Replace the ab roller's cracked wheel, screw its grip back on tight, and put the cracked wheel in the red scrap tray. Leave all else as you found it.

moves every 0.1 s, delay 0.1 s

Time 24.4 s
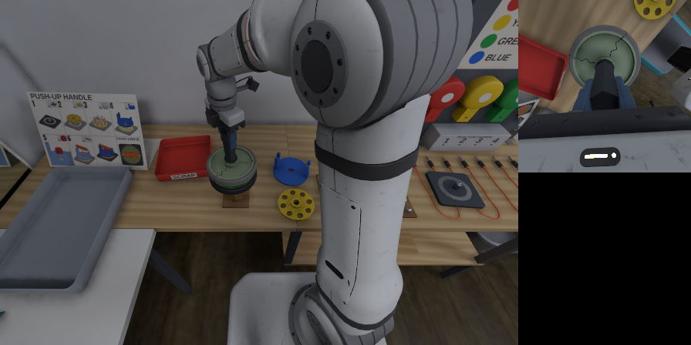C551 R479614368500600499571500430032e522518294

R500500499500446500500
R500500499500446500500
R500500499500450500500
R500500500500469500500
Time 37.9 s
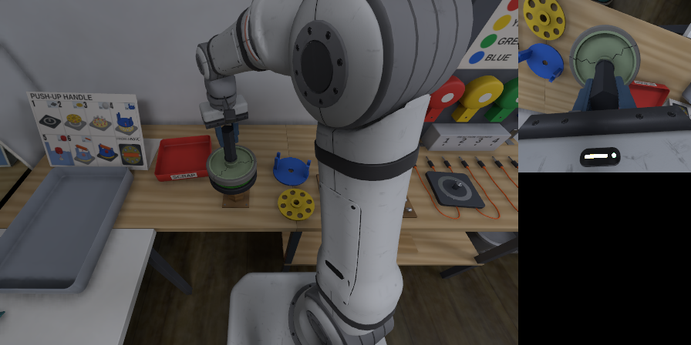C552 R479614368500600499412500453032e522518294

R500498500500448500500
R500498499500448500500
R499498499500447500500
R499498499500447500500
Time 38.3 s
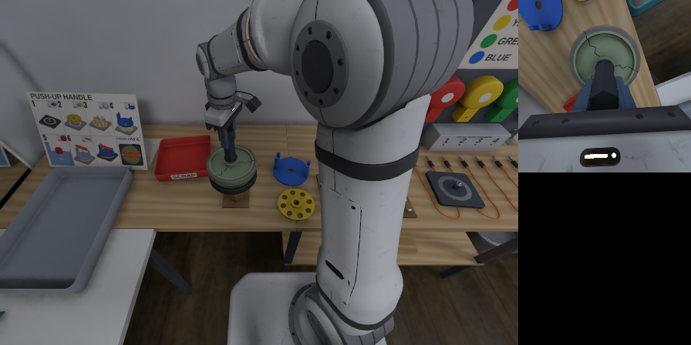C552 R479613368500600499480499402032e522518294

R500498500500447500500
R500498500500447500500
R500498499500448500500
R500498499500451500500
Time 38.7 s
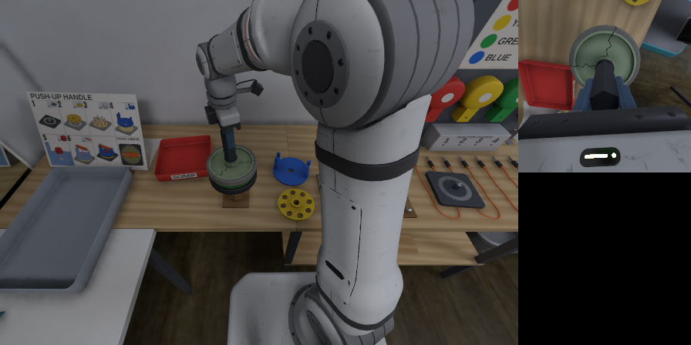C552 R479613368500600499547499412032e522518294

R500499499500469500500
hold
hold
R500500500499500500500
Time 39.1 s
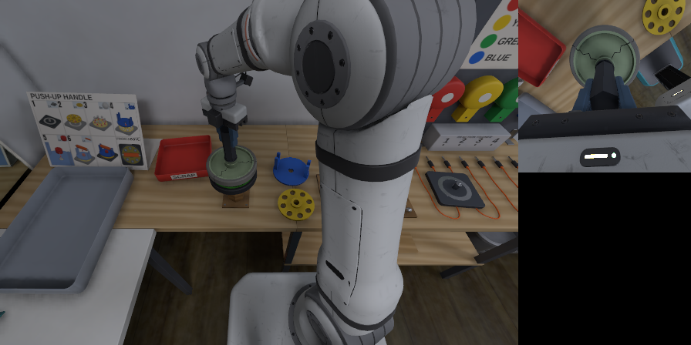C552 R479613368500600500582500443032e522518294

hold
hold
R500491499
R500485499
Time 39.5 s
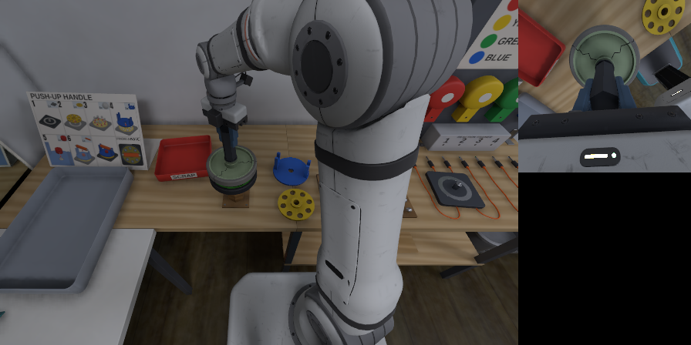C552 R479613368500600499582499443032e522518294

R500488499
R500496500
hold
hold
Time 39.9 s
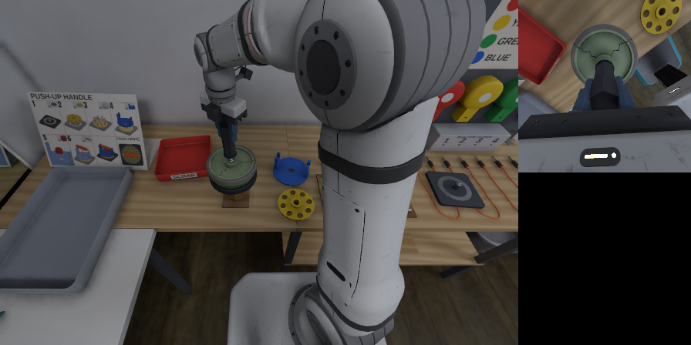C551 R479609368500600499582499443032e523518293

R493490498500497500500
R483483497500494500500
R468493496501490500500
R456508494500486500500
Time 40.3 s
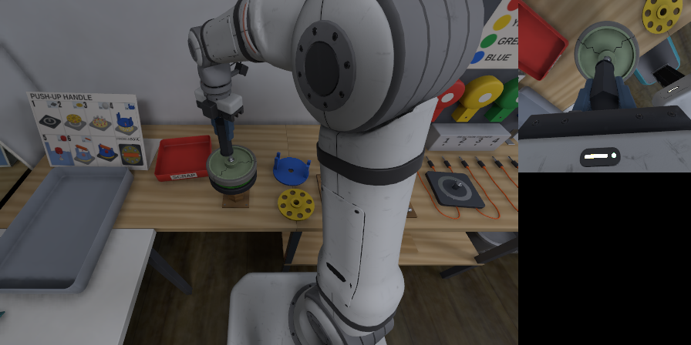C551 R475605367500600499584499446032e522518293

R452517494500483500500
R454519493500482501500
R458520493500482501500
R460521494500482501500
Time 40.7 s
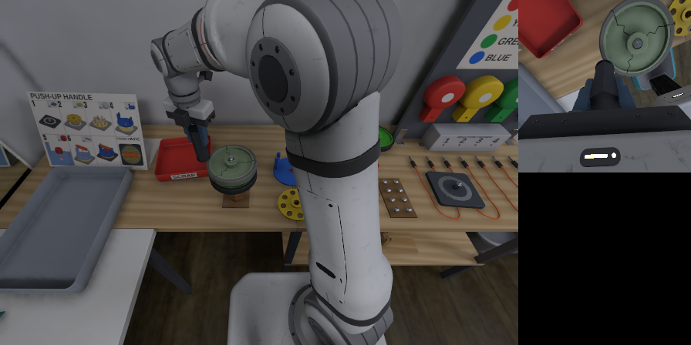C552 R456611365500600499595499468032e512521297

R463523495500482501500
R467526495500482501500
R470530496500482501500
R473534497500482500500
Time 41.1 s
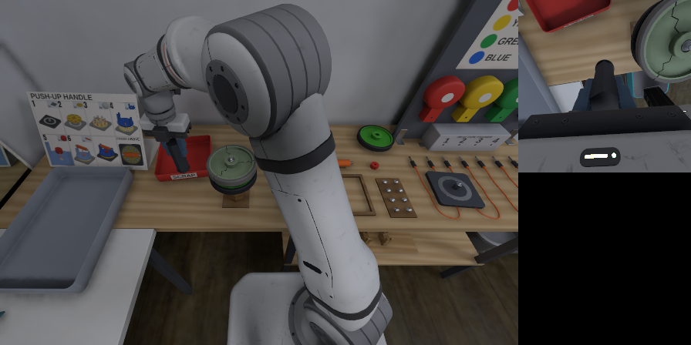C551 R440621362500600499600500494032e502527302

R477538497500482500500
R481541497500483501500
R485544497500483501500
R489548498500483500500
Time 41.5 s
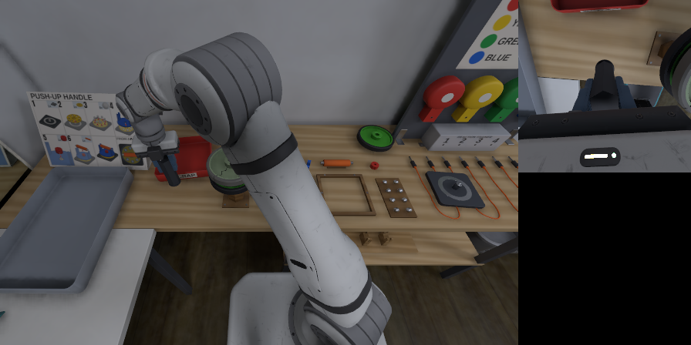C551 R429640361500600499597501524032e489537309

R493550499501484500500
R495548500501486501500
R498539499500492501500
R500529500500497500500
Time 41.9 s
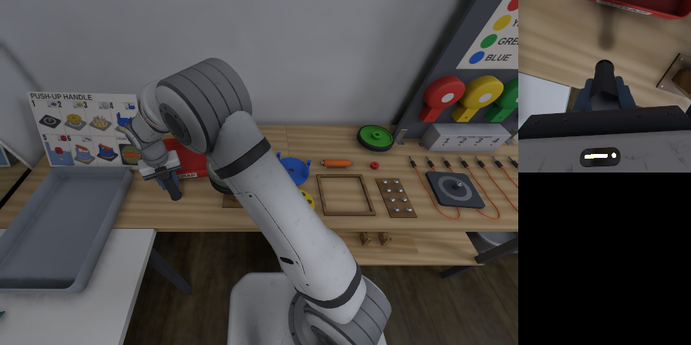C551 R426659360500600499590500543032e483544313

R500519500
R500513500
R500507500
hold
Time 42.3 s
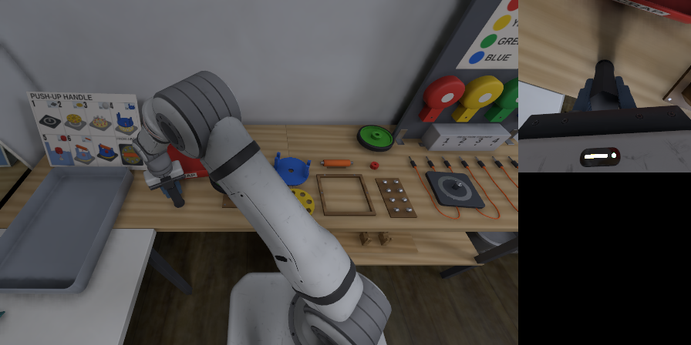C551 R426669360500600499589500546032e480549316

hold
R500502500500500500534
hold
hold
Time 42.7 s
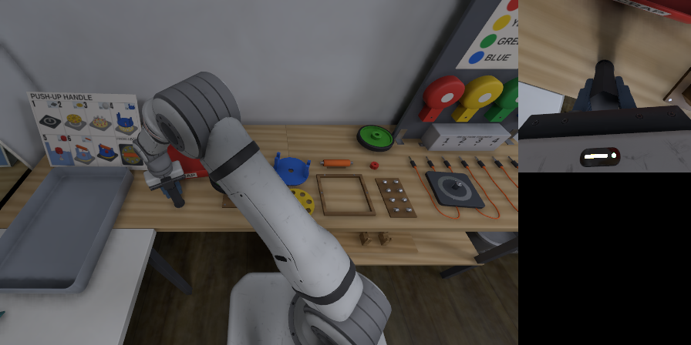C551 R426669360500600499589500546036e480549316

hold
hold
hold
hold
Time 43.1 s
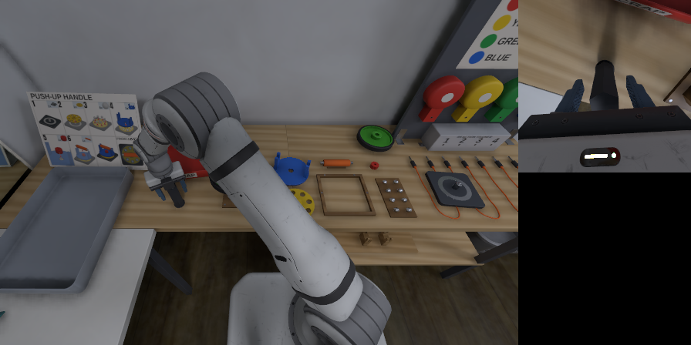C551 R426670360500600499589500546066e480549316

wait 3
R500486500
R501472500
R501461500
R501457500502501501500
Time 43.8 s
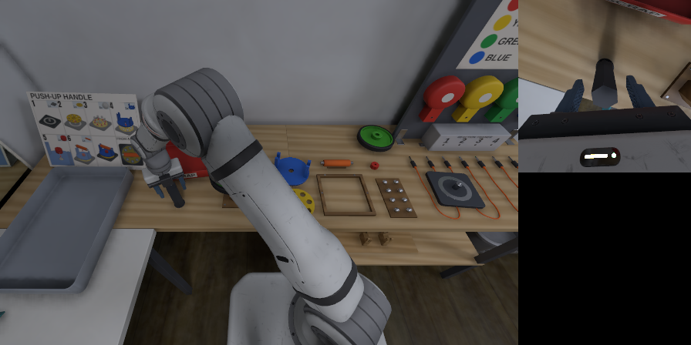C552 R426664360500600499589500546066e482546314

R504452502506504501500
R510449502509507502500
R519451504512509503500
R527456506513509503500
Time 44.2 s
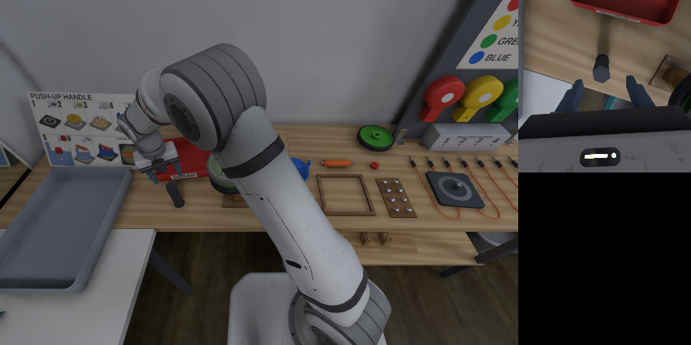C551 R428644361498600507591499541066e490535306

R535464507514510503500
R541472507515510503500
R545480507515510503500
R547485507515510503500
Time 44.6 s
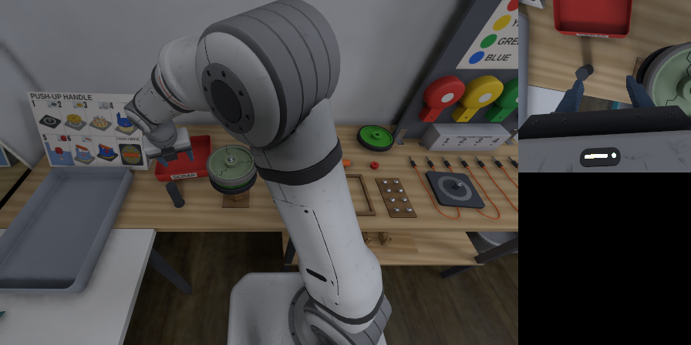C551 R442628364495596528596497527066e505523295

R549488508514510503500
R551490507514510503500
R551494507513509503500
R546500506511508502500
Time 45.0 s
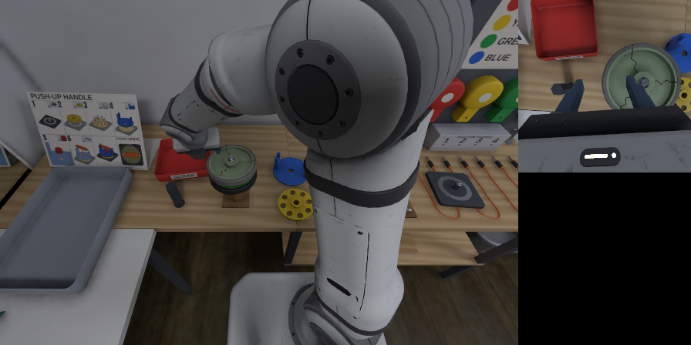C551 R464622367496587549599498511066e519516285

R532507504508505501500
R516512502505503501500
R506509501
hold
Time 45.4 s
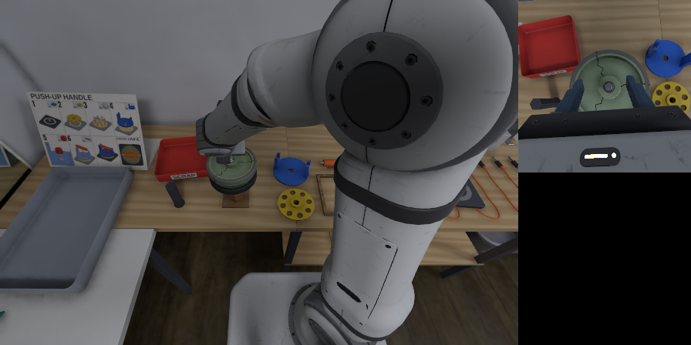C551 R478624369498580559600500503066e524515282

hold
hold
R501511501
R502522502
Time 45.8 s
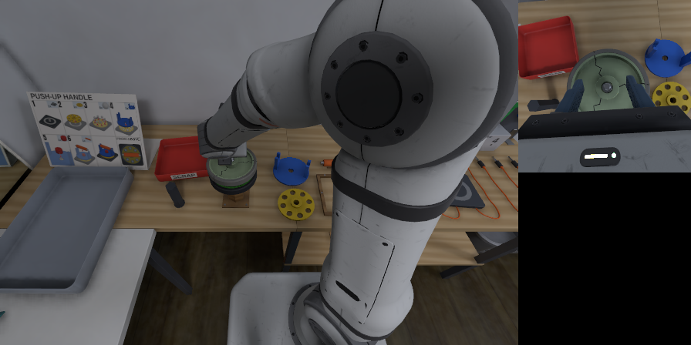C551 R478626370498580560600500502066e524515282

R501522502
R501514500
R501506499
hold
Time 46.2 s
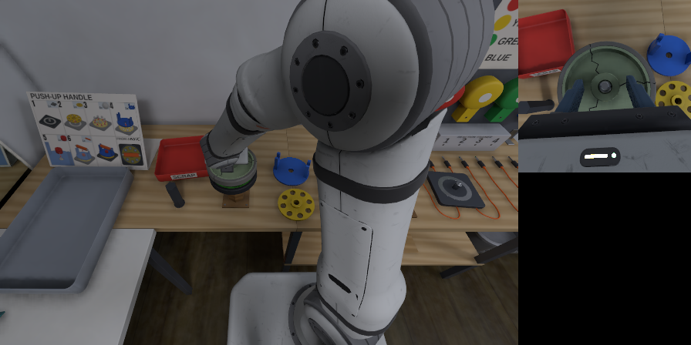C551 R479634370499580560600500502066e520517287

hold
R500500500500500500460
R500500500500500500460
R500500500500500500460
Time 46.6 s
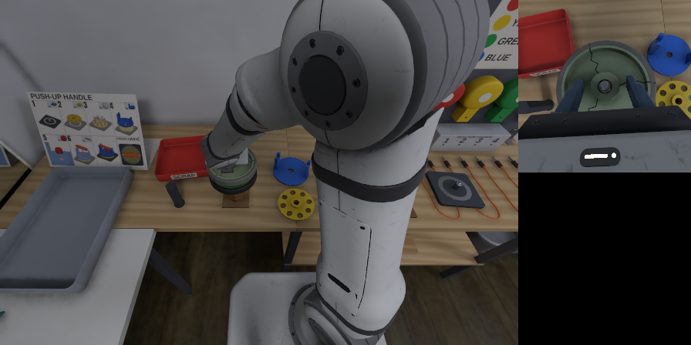C551 R479634370499580560600500502062e520517288

R500500500500500500460
R500499500500500500460
R500499500500500500490
R500499500500500500490
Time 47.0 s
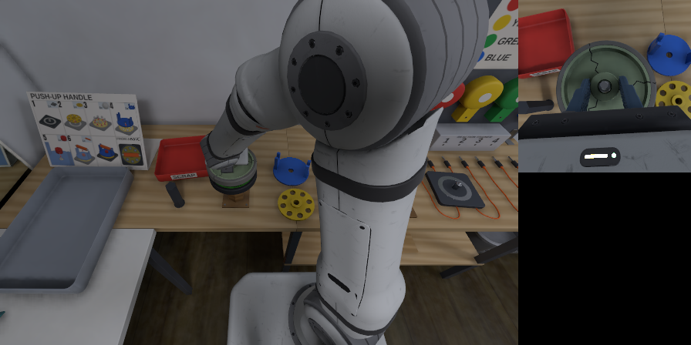C551 R479634370499580560600500502044e520517288

R500499499500500500490
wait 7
R500499500
hold
hold
R500484500
R500469500
R501459499
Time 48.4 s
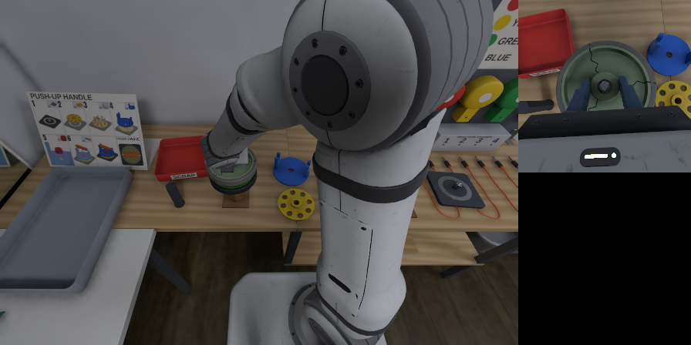C552 R479632370499580560600500502044e521516286

R502458503501501500500
R509467520500503500500
R517481538500505500500
R522496549500507500500
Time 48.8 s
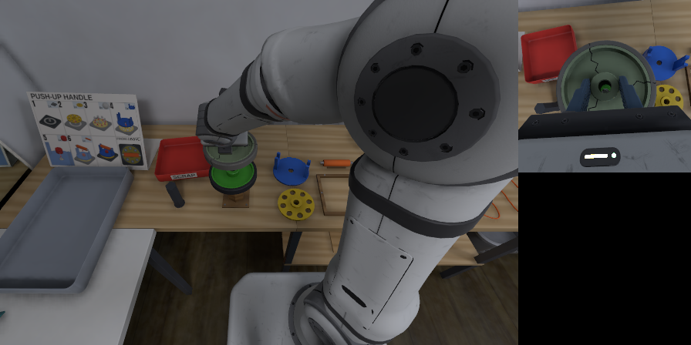C551 R481615376500580559600500500044e527514281

R522505550501507500500
R523508549501508500500
R523509549501509499500
R523511550501509499500
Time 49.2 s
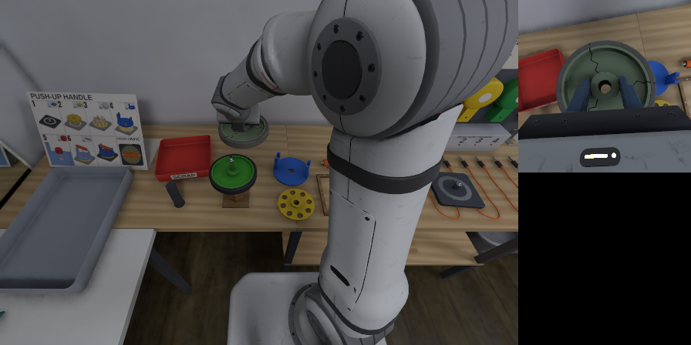C551 R490616394506580559599500490044e524517292

R522513549501509500500
R522517547500509500500
R521521545500509500500
R519528542501509500500
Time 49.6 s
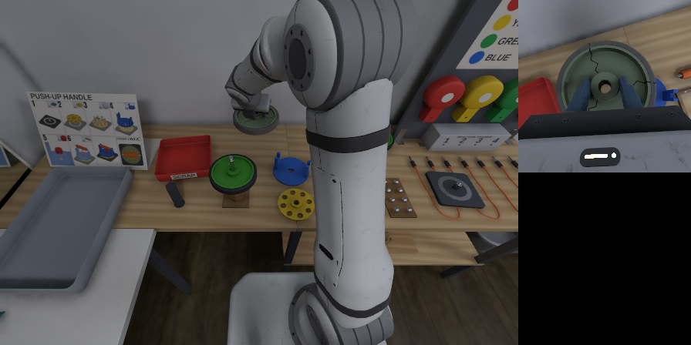C551 R499622415514581558597500477044e521524309

R518534538501509500500
R515540533501509500500
R513545528501509500500
R509549521501508500500
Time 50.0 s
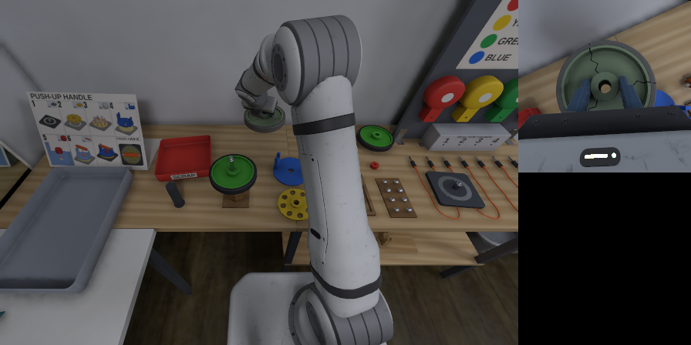C552 R507637432521581555593500464044e519536327

R507552515500508500500
R505553509500507500500
R503552505501506500500
R501544502
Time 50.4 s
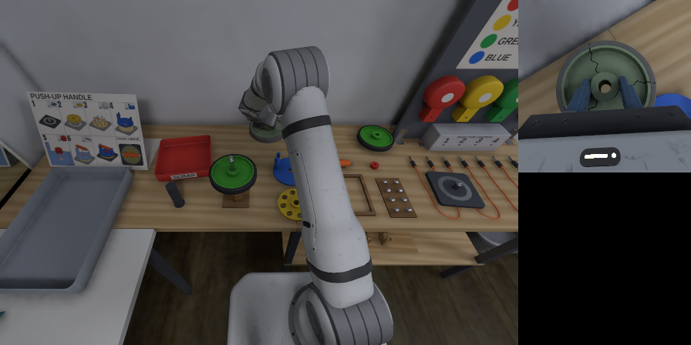C552 R511659439528581552588500453044e516551341

R500533500500502500500
R499522499
R499514499
R500507499
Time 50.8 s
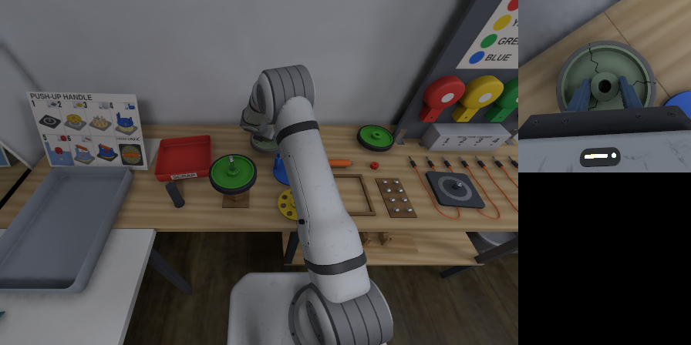C552 R511674440530580551586500449044e514561347

hold
hold
R500501499500500500523
hold
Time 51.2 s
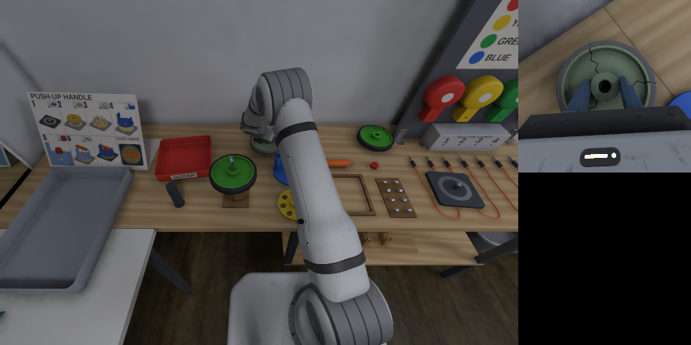C551 R511676440530580552586500449044e514562348

hold
hold
hold
hold
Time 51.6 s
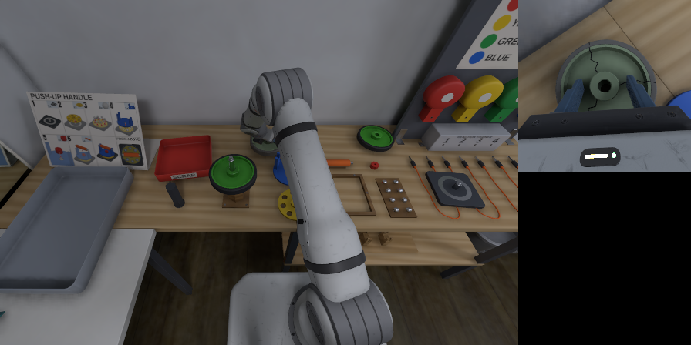C552 R511676440530580552586500449067e513562348

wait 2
R500485500
R503471500
R516463500500501500500
R530465501500502500500
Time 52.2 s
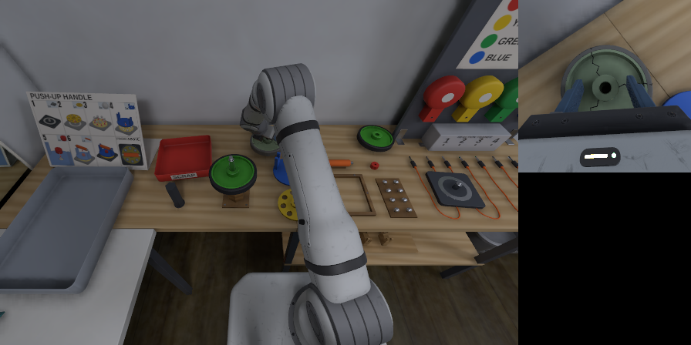C552 R511670440530580552586500449067e514559345

R542474502500503500500
R550484502500503499500
R553493502500503499500
R554497503501504500500
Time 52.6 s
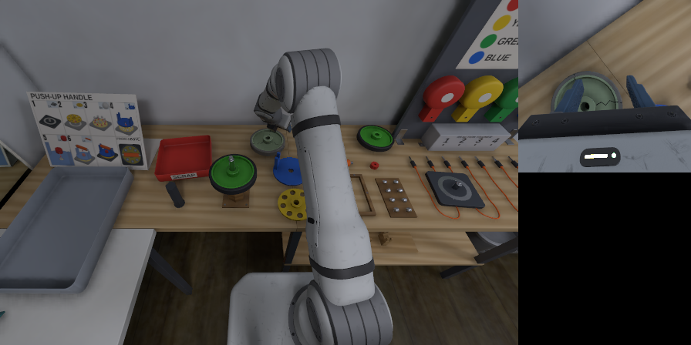C551 R528659441532580551584500446067e524551342

R554499502501504500500
R555500502500504499500
R554501502500504499500
R554502502501504499500
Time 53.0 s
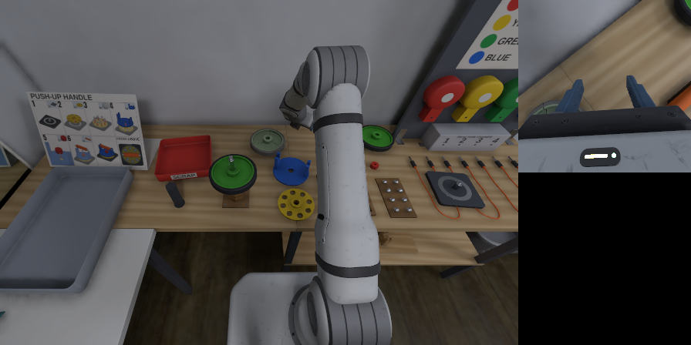C551 R551659442535580549581500442067e535550343

R554501502501504499500
R555500502500504500500
R555500503500504500500
R554501502501505499500
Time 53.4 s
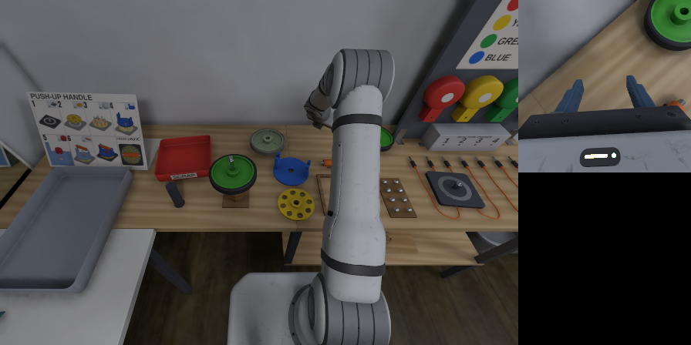C552 R575659443538579547578500437067e547552344

R554501502501504499500
R554501502501504499500
R554501502500504500500
R554500503500504500500
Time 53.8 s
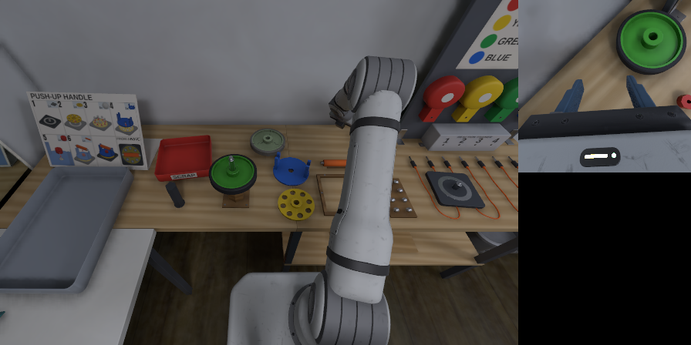C551 R598660444542578546574500432067e558557346

R554501502501504499500
R554502502501503499500
R551506502500503499500
R546510502
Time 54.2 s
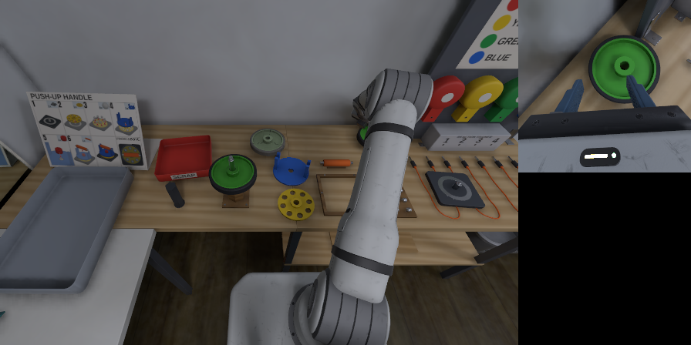C551 R622661446544578544570500429067e569563346

R531514502501502500500
R516514501
R505508500
R502503500
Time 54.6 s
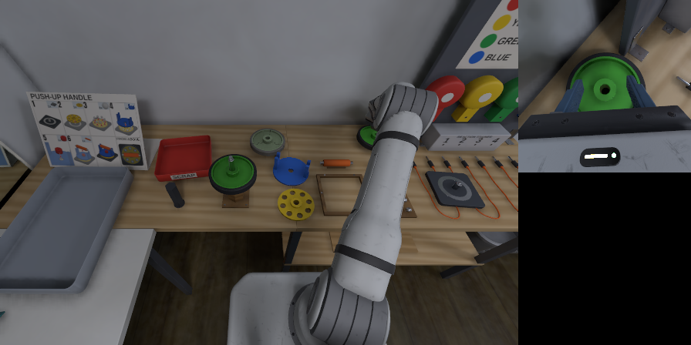C552 R636666446546578543568500427067e577572348

hold
hold
R497511501
R496522501
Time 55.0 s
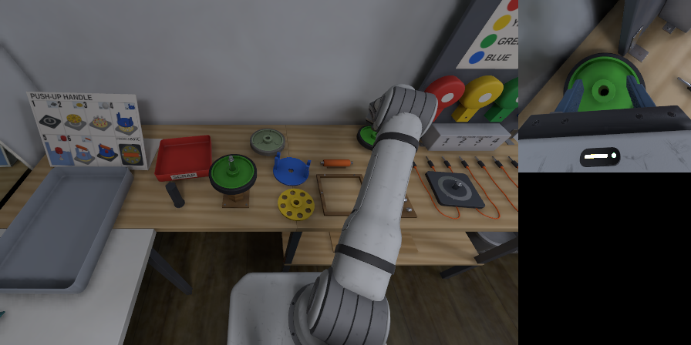C552 R636667446546578543568500426067e577573348

R497523501
R499514500
R500506500
hold
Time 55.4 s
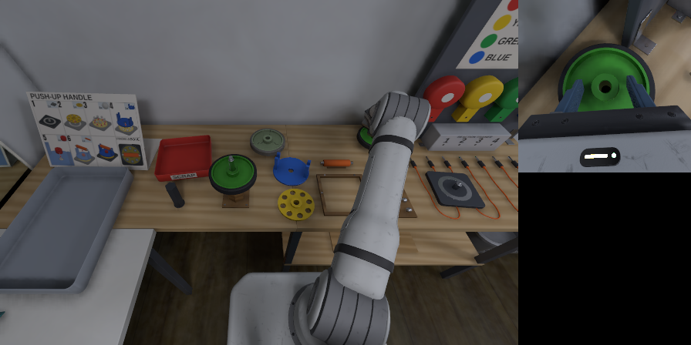C552 R635675447546578543568500426067e577578350

R500500500
hold
R500499499500500500460
R500500500500500500460
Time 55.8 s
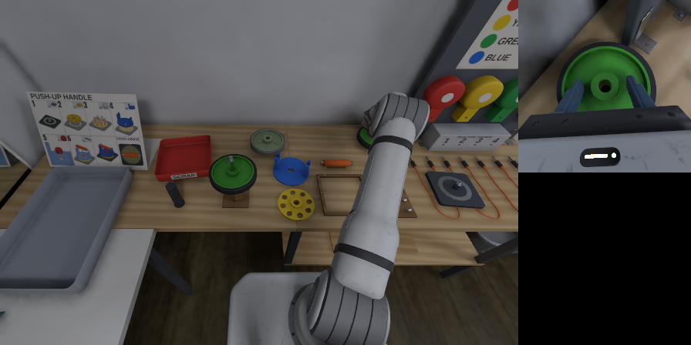C551 R635676447546578543568500426067e578578351

R500500500500500500460
R500500500500500500460
R500500500500500500460
R500500500500500500460
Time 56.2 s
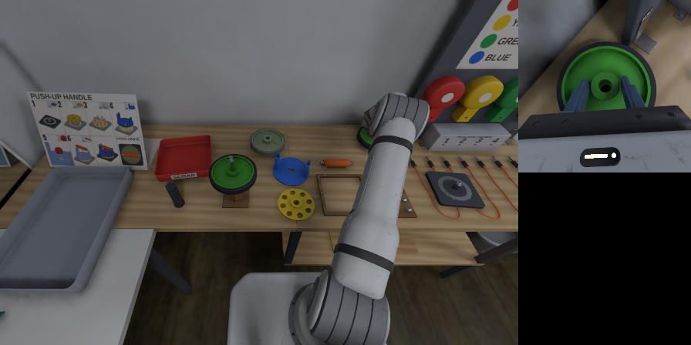C552 R635676447546578543568500426044e578578350

R500499500500500500490
R500499500500500500490
R500499500500500500490
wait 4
R500486499
R499471499
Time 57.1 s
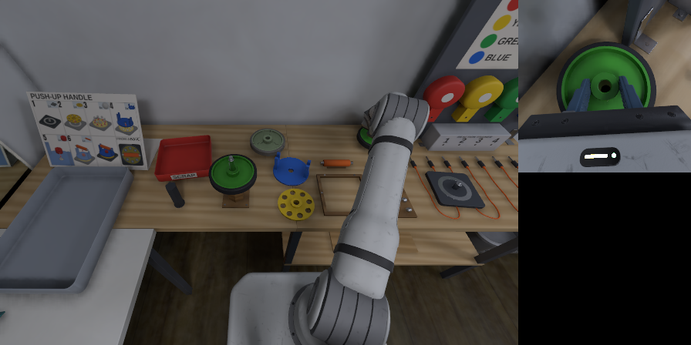C552 R635676447546578542568500426044e577577350

R493457496500498500500
R485454492500496500500
R473458487500495499500
R463467482500495500500
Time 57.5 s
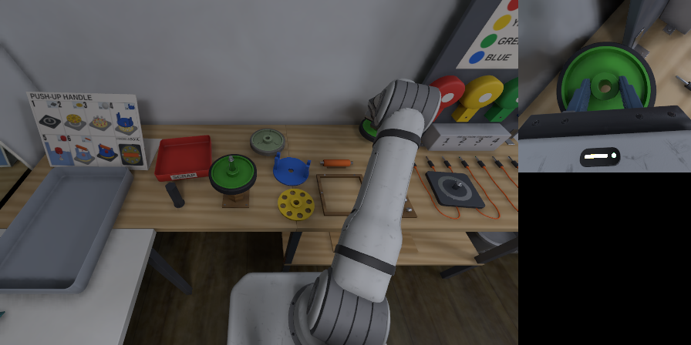C552 R631658445544578544571500429044e573561344

R456477479500494500500
R454483477500494500500
R452485477500494500500
R452485477499493500500
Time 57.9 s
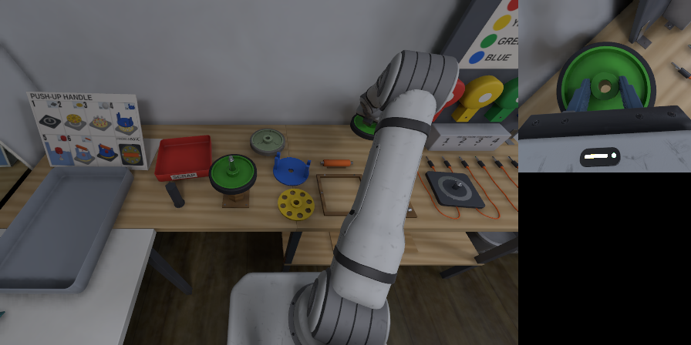C552 R612649435541577548576500435044e563546335

R452486477499493501500
R452487477500493501500
R452487477500492500500
R451486476500492500500
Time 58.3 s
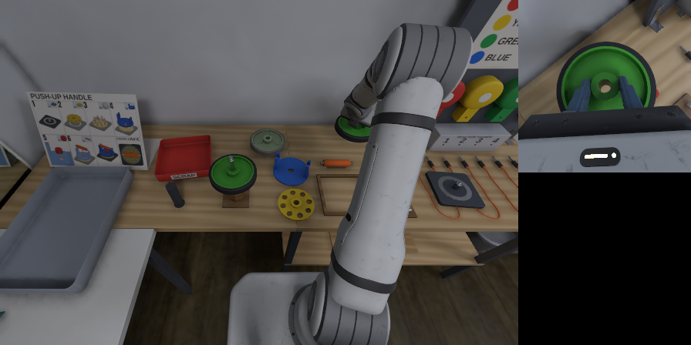C552 R595643427536578552582500443044e556537328

R451486476500492500500
R452486477500492500500
R452486477500492500500
R452486477499491501500
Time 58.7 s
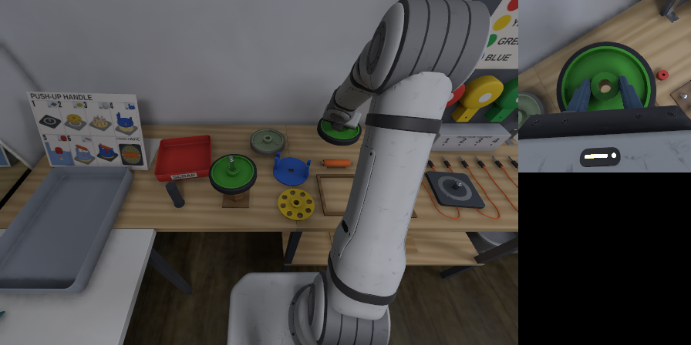C552 R574637417530577556588500453044e547528317

R452486476499491501500
R452486477500492500500
R452486477500492500500
R452487477500492500500
